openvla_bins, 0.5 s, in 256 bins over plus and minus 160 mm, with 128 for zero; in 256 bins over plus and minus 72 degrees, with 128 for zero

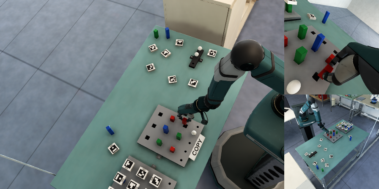R 222 130 1306, 8 59 81, -92 -26 29, 8, tips 16 29 124, 16 60 125, 7 45 63. Base. Camera 1322, -15 -45 -88

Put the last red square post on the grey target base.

131 140 131 128 126 126 0 128 128 128 128 128 128 128 128 128 128 128 128
